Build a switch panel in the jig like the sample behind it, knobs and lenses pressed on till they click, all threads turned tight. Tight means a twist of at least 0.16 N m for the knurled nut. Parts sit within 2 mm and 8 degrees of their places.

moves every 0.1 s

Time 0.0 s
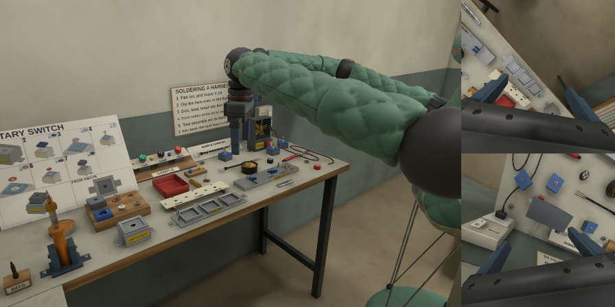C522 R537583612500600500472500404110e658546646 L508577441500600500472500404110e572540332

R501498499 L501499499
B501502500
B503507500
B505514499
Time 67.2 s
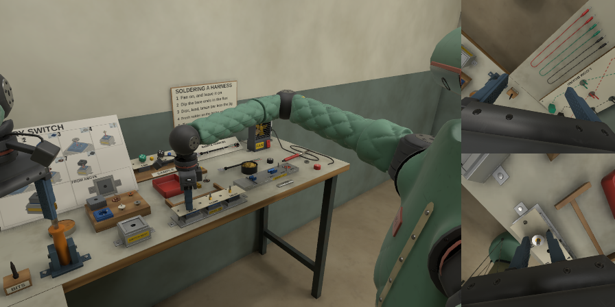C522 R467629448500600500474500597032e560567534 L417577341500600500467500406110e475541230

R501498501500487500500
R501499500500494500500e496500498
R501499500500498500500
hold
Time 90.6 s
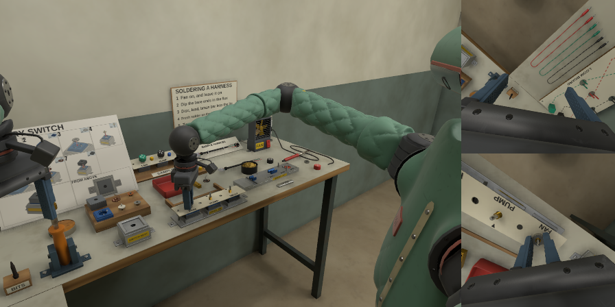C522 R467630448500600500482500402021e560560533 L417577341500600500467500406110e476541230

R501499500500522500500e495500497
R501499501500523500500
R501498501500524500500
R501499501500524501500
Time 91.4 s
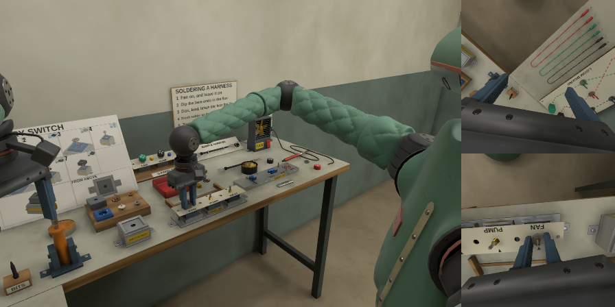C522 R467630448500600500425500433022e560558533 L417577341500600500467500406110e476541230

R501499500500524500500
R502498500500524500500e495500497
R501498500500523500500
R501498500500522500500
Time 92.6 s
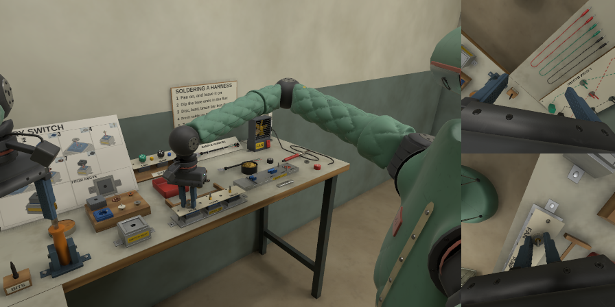C522 R467630448501600500404501528022e560555532 L417577341500600500467500406110e476541230

R501498500500505501500
hold
hold
R501499501500500500510
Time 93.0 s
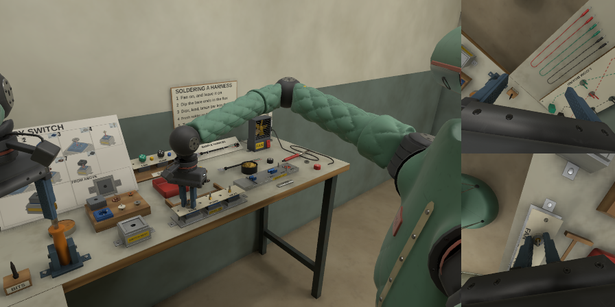C522 R467630448500600500405500532021e560555532 L417577341500600500467500406110e476541230

hold
hold
hold
R502499500500496500500
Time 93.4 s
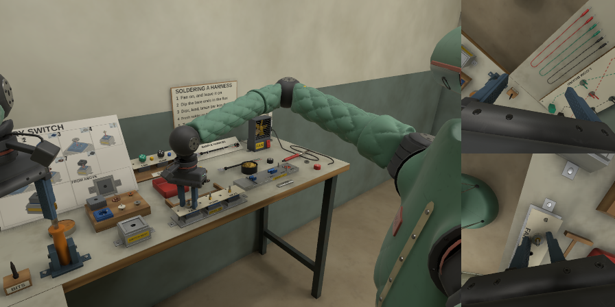C522 R467630448500600500405500532031e560555532 L417577341500600500467500406110e476541230

R501499500500480500500
R501498500500463500500e495505498
R501498500500455500500
R501498500500453500500
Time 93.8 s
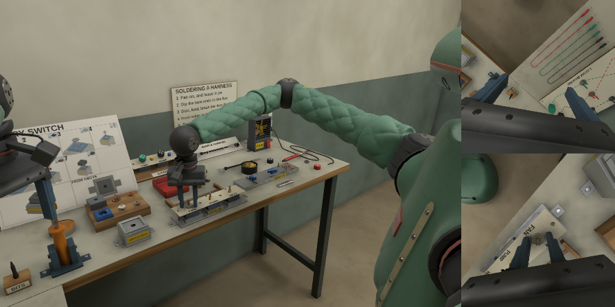C522 R467630448500600500401500488031e560556532 L417577341500600500467500406110e476541230

R501499500500452500500e495508499
R502500501500453500500
R502499500500453500500e496506499
R501499500500455500500
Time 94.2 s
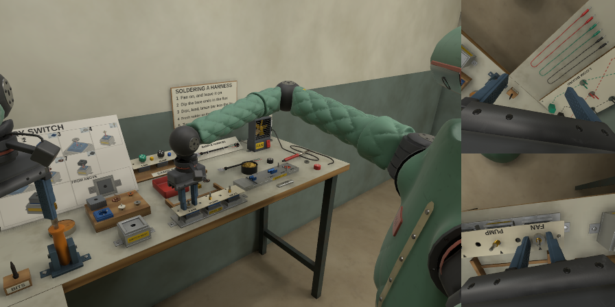C522 R467630448500600500432500427031e560558533 L417577341500600500467500406110e476541230

R500498500500464500500
R501499501500476500469e496503498
R501499500500487500500
R501498500500494500500
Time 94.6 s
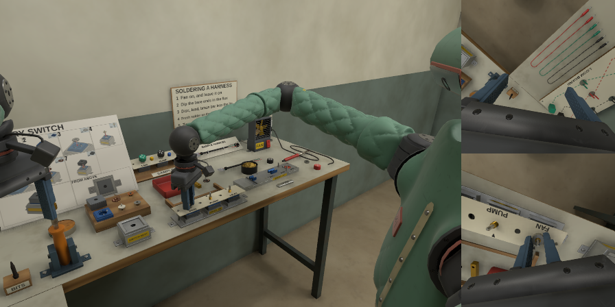C522 R467630448500600500466500406021e560559533 L417577341500600500467500406110e476541230

hold
hold
hold
hold
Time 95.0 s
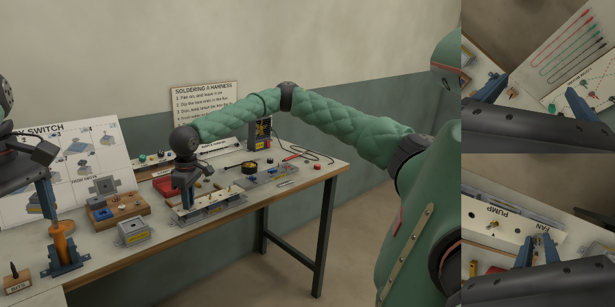C522 R467630448500600500467500406021e560559533 L417577341500600500467500406110e476541230

hold
hold
R501498500500506500500
R501498500500514500500
R502499500500519500500
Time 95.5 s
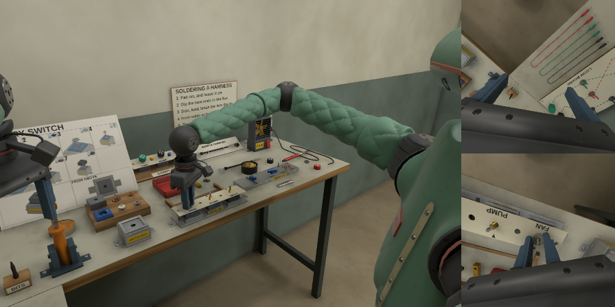C522 R467630448500600500459500409021e559559533 L417577341500600500467500406110e476541230

R502499500500520501500
R501499501500518500500
R501498501500515500500e496499498
R501498501500510500500
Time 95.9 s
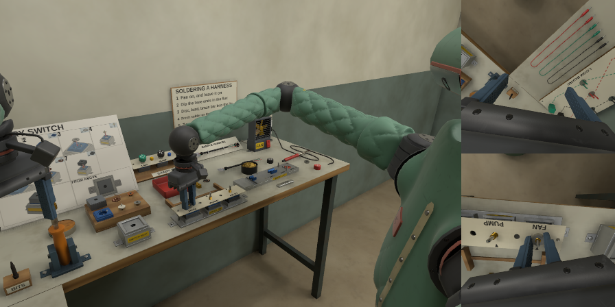C522 R467630448500600500438500421022e560558533 L417577341500600500467500406110e476541230

hold
hold
hold
R501498500500502500512
hold
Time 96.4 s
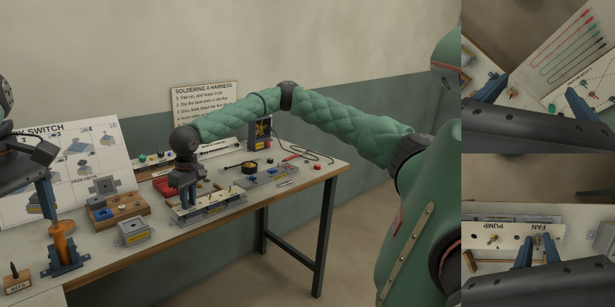C522 R467630448500600500435500424022e560558533 L417577341500600500467500406110e476541230

hold
hold
hold
hold
R502487501
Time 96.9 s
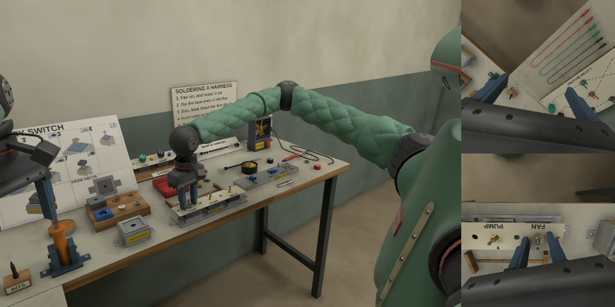C522 R467629448500600500435500424034e560558533 L417577341500600500467500406110e476541230

R504476500
R517472496
R532477494e514492506
R544485501e526495512
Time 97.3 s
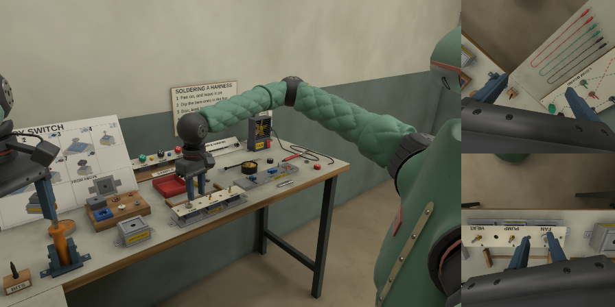C522 R476619446500600500435500424034e564554534 L417577341500600500467500406110e476541230

R551494511500499500500e537502518
R549499524499497500500e545510521
R547499534499495500500e553512522
R543500539500495499500
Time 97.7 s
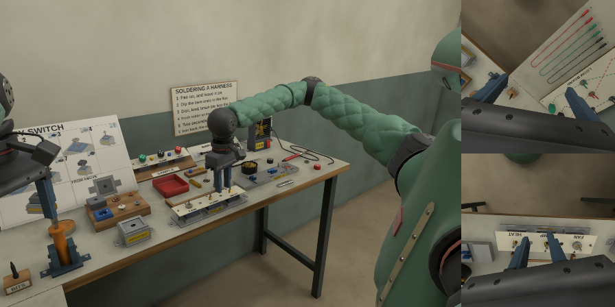C522 R496619457499600500439499421034e585556543 L417577341500600500467500406110e476541230

R542500541500495499500
R540499542500494500500
R539499542500494500500e559514511
R539499541501494499500
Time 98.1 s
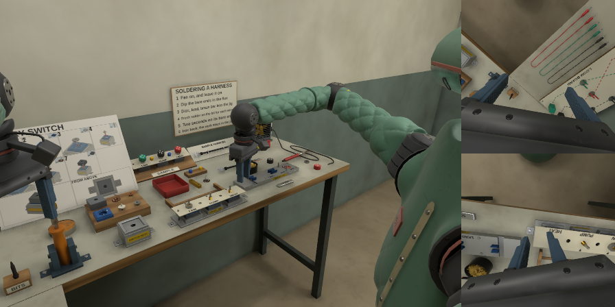C522 R514619475499600499445499416034e612563549 L417577341500600500467500406110e476541230

R538498541501494499500
R538498541500494500500
R539499542500495500500
R539499542501495500500
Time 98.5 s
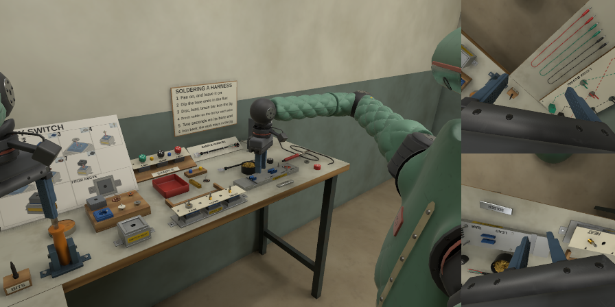C522 R530619493499600499453499412034e640572550 L417577341500600500467500406110e475541231

R539499541501494499500
R539499540500494499500
R539499541500494500500
R539498542501494500500
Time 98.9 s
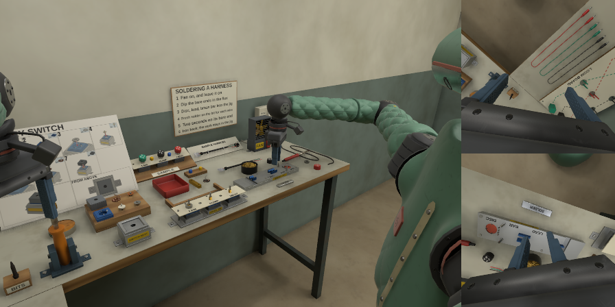C522 R547619510499600499461499408034e665581545 L417577342500600500467500406110e475541231

R538498540501495500500e542518484
R538498541501495500500e540521483
R538499540500494500500e537520482
R539499542500494499500e535517482
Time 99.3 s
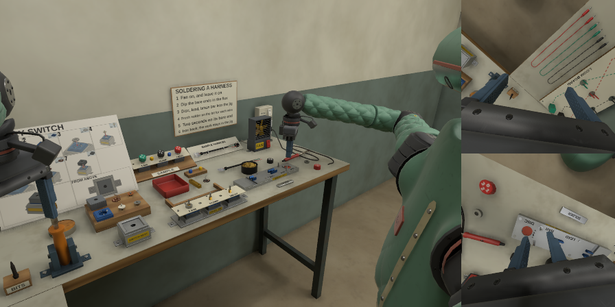C522 R563619528499600499469499405034e685590536 L417577342500600500467500406110e475541231

R539499541501494499500e532514482
R539499541501494499500e527514483
R538499541501494500500e525511483
R537502540500495500500e523510484
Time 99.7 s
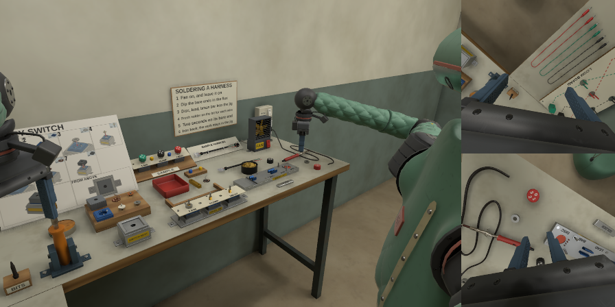C522 R578619544500600499477499403034e699597527 L417577341500600500467500406110e475541231

R535506537500495500500
R525516525501495500500e518494488
R514524513501496500500e511487493
R505522504e503493498
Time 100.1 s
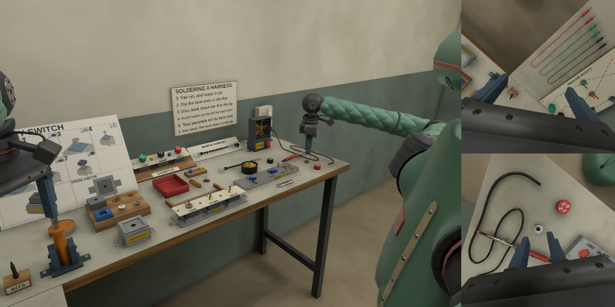C522 R589628556500600499484499401034e708596521 L417577341500600500467500406110e475541231

R501515500
R500507498501500500500
hold
hold
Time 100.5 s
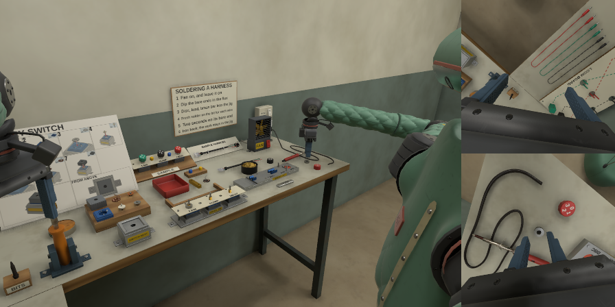C522 R589631556500600500484500401034e709597520 L417577342500600500467500406110e475541231

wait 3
R500498499
R499498498
hold
hold
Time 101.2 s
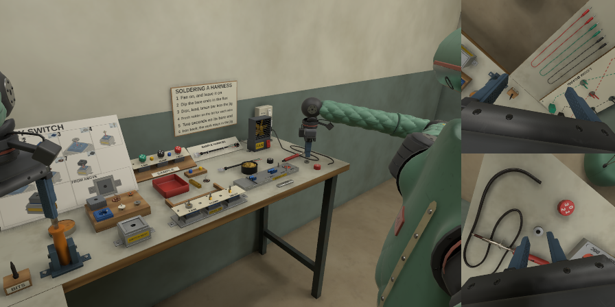C522 R589631556500600500484500401034e708596521 L417577342500600500467500406110e475541231

hold
R501506499
R501513499
R501516499
R501514499
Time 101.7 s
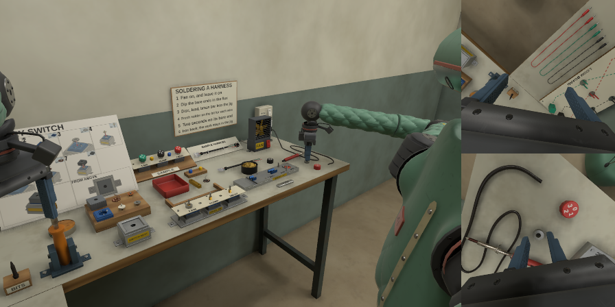C522 R589636556500600500484500401034e709596520 L417577342500600500467500406110e475541231

R500510498
R500506498
R501502499
hold
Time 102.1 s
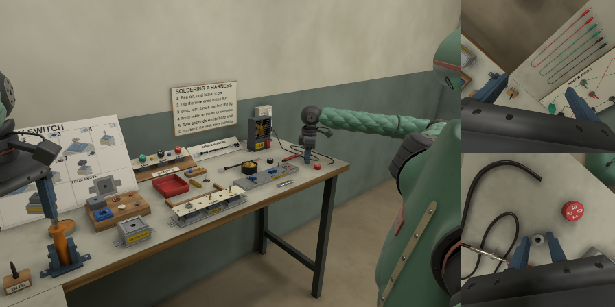C522 R589639555500600500484500401034e710595520 L417577342500600500467500406110e475541231

hold
R500498499500500500467
hold
hold
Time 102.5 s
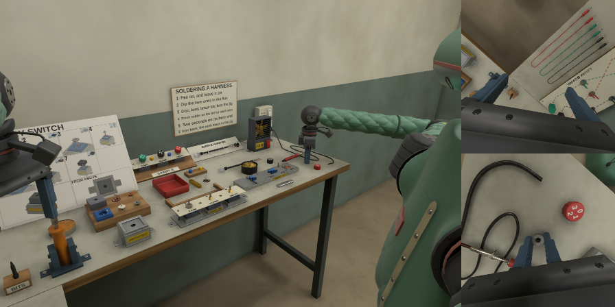C522 R589639556500600500484500401022e710595520 L417577342500600500467500406110e475541231

Re495504503
hold
hold
hold
hold
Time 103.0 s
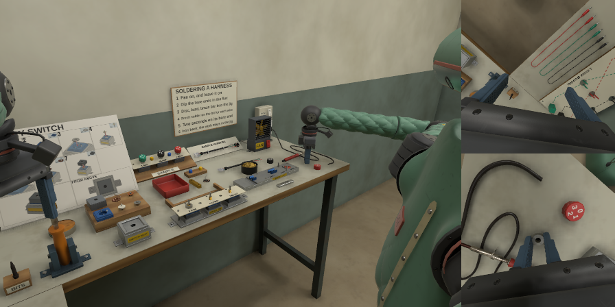C522 R589639556500600500484500401022e709597520 L417577342500600500467500406110e475541231

R501488499500499500500
R500475499500496500500
R499461497500485500500
R496455494500472500500
